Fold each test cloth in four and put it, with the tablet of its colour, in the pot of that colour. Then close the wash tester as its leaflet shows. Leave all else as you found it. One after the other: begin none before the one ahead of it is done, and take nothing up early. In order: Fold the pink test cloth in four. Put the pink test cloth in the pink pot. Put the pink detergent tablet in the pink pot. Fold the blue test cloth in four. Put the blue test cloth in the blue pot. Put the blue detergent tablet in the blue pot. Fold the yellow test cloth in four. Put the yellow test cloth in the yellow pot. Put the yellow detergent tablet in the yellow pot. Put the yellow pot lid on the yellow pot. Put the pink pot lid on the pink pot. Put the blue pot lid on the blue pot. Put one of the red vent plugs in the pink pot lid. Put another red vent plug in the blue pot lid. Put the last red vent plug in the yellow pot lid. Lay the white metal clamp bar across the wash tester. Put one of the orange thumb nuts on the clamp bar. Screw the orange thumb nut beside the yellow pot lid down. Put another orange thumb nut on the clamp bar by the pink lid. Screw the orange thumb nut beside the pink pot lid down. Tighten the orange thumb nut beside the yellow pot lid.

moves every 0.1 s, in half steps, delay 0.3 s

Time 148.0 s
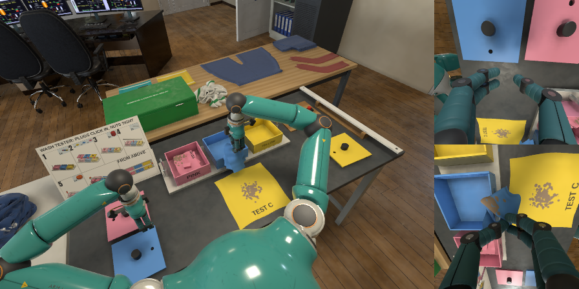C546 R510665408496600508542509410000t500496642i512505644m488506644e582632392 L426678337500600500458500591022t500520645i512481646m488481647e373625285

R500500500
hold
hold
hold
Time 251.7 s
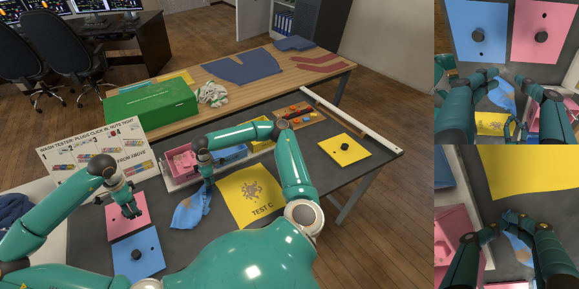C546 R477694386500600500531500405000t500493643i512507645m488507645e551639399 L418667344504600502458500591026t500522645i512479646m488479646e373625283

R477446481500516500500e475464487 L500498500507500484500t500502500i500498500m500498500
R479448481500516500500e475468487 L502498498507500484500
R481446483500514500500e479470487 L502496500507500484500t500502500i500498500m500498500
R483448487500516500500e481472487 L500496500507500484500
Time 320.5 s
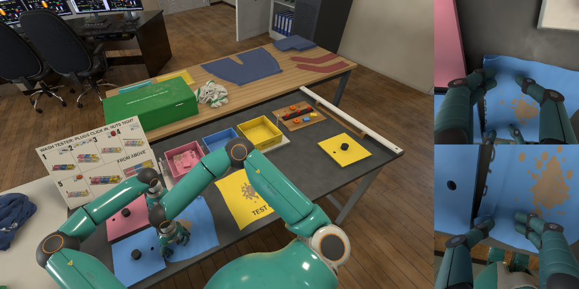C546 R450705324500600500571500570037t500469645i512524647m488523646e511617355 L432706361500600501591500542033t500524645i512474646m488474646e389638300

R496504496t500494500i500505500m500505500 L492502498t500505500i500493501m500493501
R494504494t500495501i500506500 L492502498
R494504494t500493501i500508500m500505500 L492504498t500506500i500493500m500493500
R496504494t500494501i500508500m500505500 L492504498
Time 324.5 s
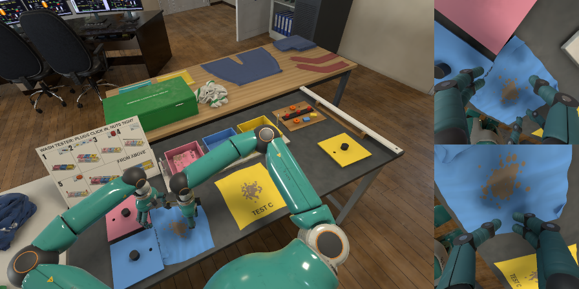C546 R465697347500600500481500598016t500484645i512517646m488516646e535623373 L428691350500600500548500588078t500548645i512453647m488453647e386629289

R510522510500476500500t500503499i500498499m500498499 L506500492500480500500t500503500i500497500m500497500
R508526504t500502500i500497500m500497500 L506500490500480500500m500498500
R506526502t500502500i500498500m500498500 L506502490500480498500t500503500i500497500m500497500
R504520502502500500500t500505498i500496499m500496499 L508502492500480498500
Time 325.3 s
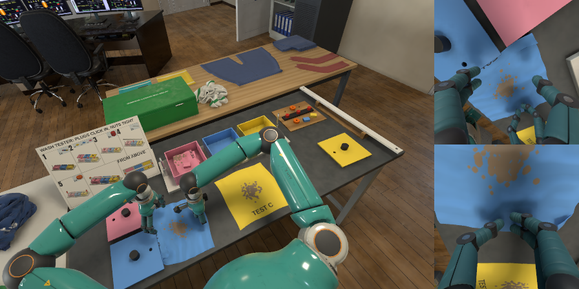C546 R470705352500600500455500589006t500489644i512512646m488511646e538628377 L431692346500600500520500598090t500554645i512447647m488447647e385629288

R508504502t500503500i500498500m500499500 L512504495500482500500t500503500i500497500m500497500
R516502507t500506498i500496499m500497499 L512504495500482500500i500497500m500497500
R523502511t500507497i500495498m500496499 L514504495500480500500t500503500i500497500m500497500
R529502513t500504498i500496499 L514504497500480500500i500497500m500497500
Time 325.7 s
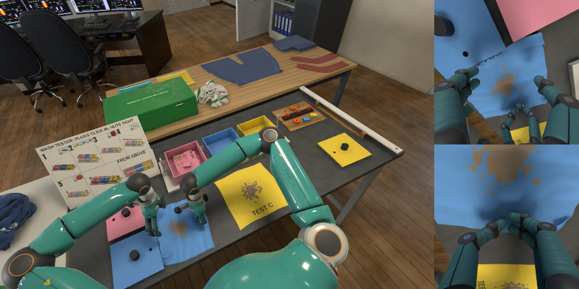C546 R470706352500600501455499589003t500490644i512511645m488510645e538628377 L434692345500600500505500600095t500557646i512444647m488444647e386627288

R531502514t500500501i500500501m500499501 L514504499500480500500t500504500i500497500m500497500
R531502516t500497502i500502501m500501501e532496506 L516504499500482500500
R533502516i500502501m500502501e532494504 L516504499500482500500t500503500i500497500m500497500
R533502516i500502501m500502501 L516506501498480500500t500502500
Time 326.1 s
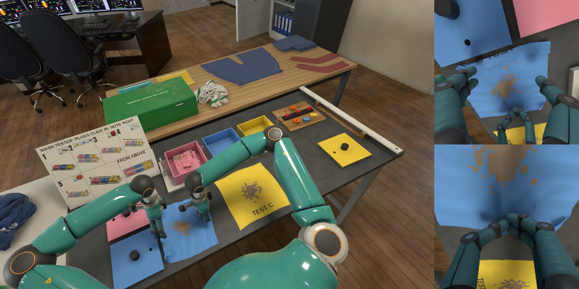C546 R475706354500600500455499589000t500496642i512507644m488507644e545628379 L437693344500600500490499600102t500560646i512441647m488441647e387627289

R533502516t500498501i500502501 L516508505498480500500t500502500i500497500m500497500
R529502515t500497501m500502501 L516508507500484500500
R525502511i500502501 L518510507500486500500
R520502509t500498501m500502501 L524518509
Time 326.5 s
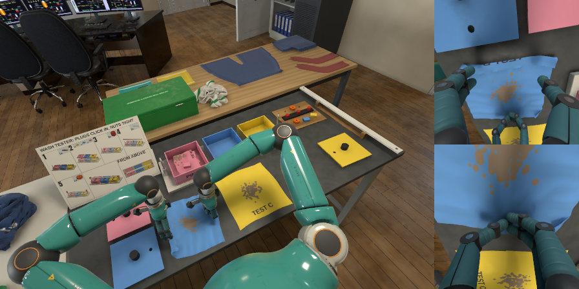C546 R482706358499600500455499589000t500494643i512508645m488507645e552627379 L440694344500600500476500597109t500564646i512438647m488438647e388627292

R512504507m500502501 L527522513
L522518511e513502523
R502506502 L512512507e509496512
Rt500498501i500502501m500502501 L506506502
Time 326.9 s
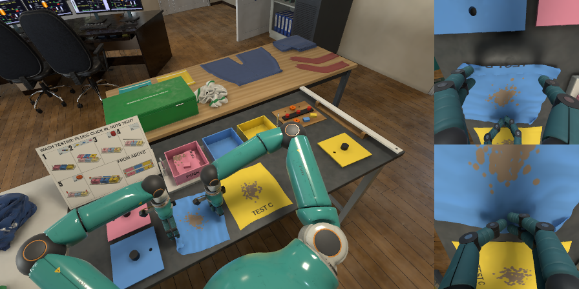C546 R487706360499600500455499589000t500492644i512509646m488508645e557628380 L445697346500600500468500595111t500565646i512436647m488436647e391628297

R502506500
hold
L500500502
hold
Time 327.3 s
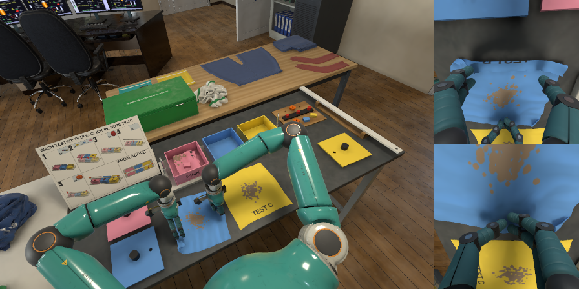C546 R487706360499600500455499589000t500492644i512509646m488508645e557628380 L447700347500600500468500595111t500565646i512436647m488436647e392627299

L496506500
L492510498500502500500
L492514496
L494514496500502500500
L496514498500502500500
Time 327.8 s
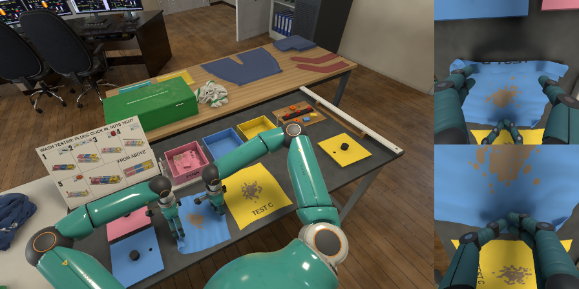C546 R487706360499600501455499589000t500492644i512509646m488508645e557627380 L446701347500600500469500595111t500565646i512436647m488436647e392628298

L500514500
L500516502
L500514502
L500508500
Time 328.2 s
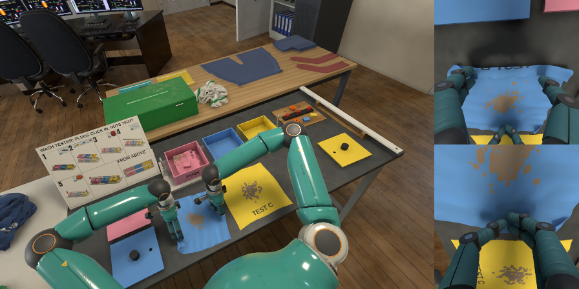C546 R487706360499600501455499589000t500492644i512509646m488508645e557627380 L446704346500600500470500595111t500565646i512436647m488436647e391629298

hold
L494502498
L488502495
L488500495
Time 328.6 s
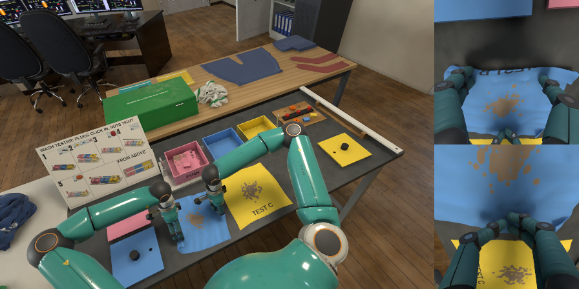C546 R487706360499600501455499589000t500492644i512509646m488508645e557627380 L446706346500600500470500595111t500565646i512436647m488436647e391630299

L488500495
L488500495
L486500495
L488500493
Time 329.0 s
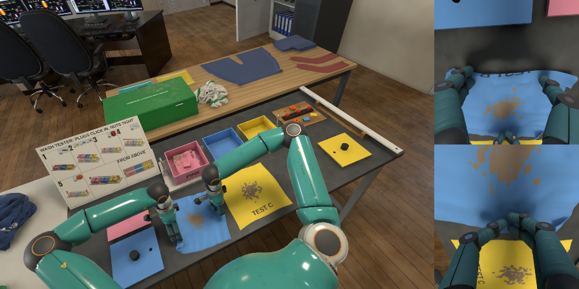C546 R487706360499600501455499589000t500492644i512509646m488508645e557627380 L443706345500600500470500595111t500565646i512436647m488436647e389631296

L488500493500502500500
L488500495
L488500495
L488500495
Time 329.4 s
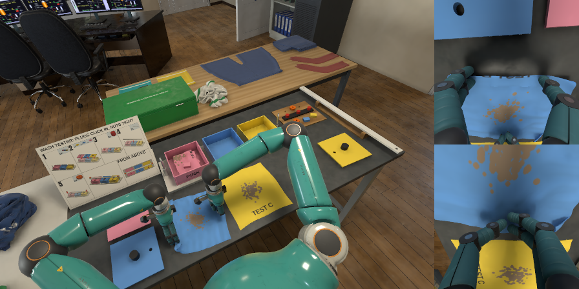C546 R487706360499600501455499589000t500492644i512509646m488508645e557627380 L441706344500600500470500595111t500565646i512436647m488436647e388631294

L488500495
L488500495
L488500493
L488502493
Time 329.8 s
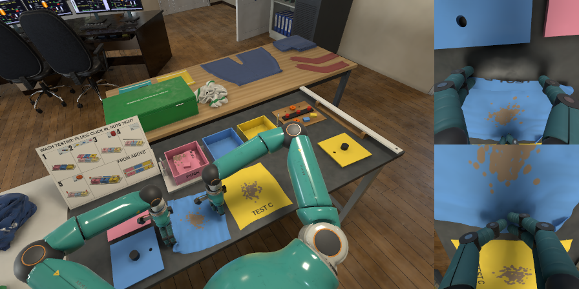C546 R487706360499600501455499589000t500492644i512509646m488508645e557627380 L438706342500600500470500596111t500565646i512436647m488436647e386631291

L488502495
L486502495
L488500495
L494500498
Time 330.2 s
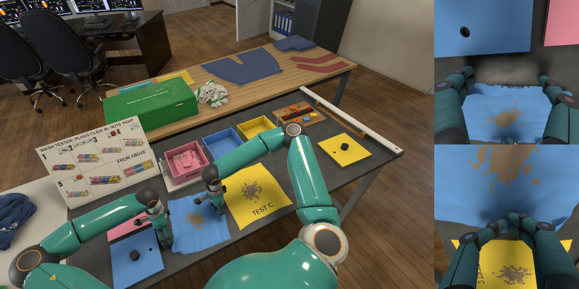C546 R487706360499600501455499589000t500492644i512509646m488508645e557627380 L435706341500600500470500596111t500565646i512436647m488436647e385631289

hold
L500500500
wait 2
L496494500
L492488498
L490480496
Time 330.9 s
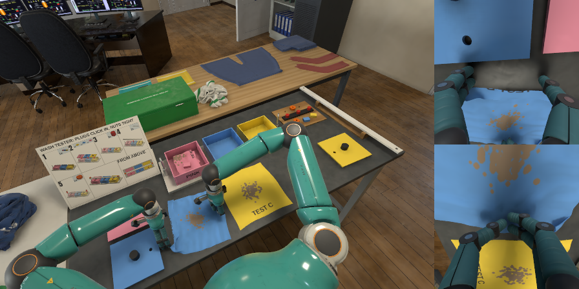C546 R487706360499600501455499589000t500492644i512509646m488508645e557627380 L434706340500600500470500596111t500565646i512436647m488436647e384632287

L492472496
L494466498
L498468500e502482490
L500480502
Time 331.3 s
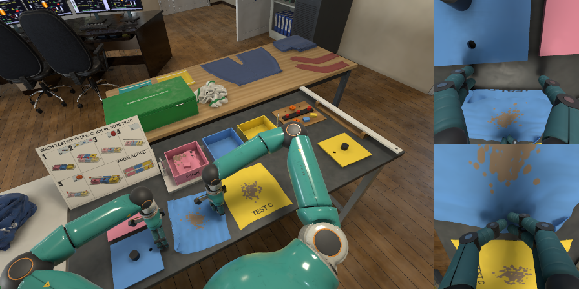C546 R487706360499600501455499589000t500492644i512509646m488508645e557627380 L432702339500600500470500596111t500565646i512436647m488436647e383630284

hold
hold
hold
hold
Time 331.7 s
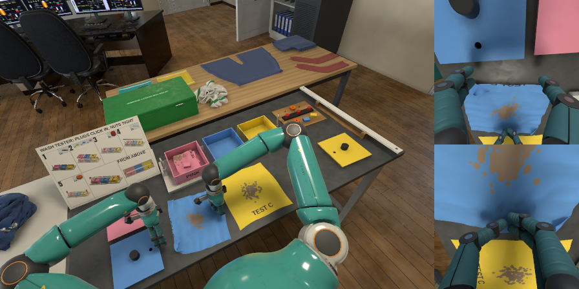C546 R487706360499600501455499589000t500492644i512509646m488508645e557628380 L432697339500600500470500596111t500565646i512436647m488436647e384628283

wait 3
L508502506
L516502511
L520502511
L520504509500502500500
L518506509
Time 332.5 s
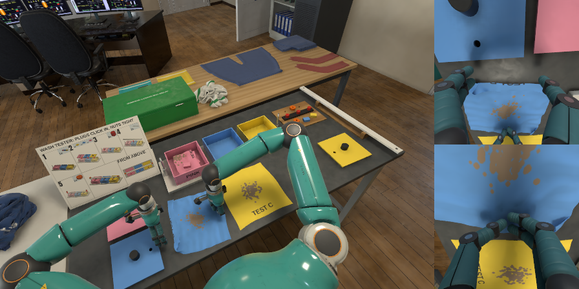C546 R487706360499600501455499589000t500492644i512509646m488508645e557628380 L433697341500600500470500596111t500565646i512436647m488436647e385628285

L516506511
L518506509
L516508509
L516508509500502500500
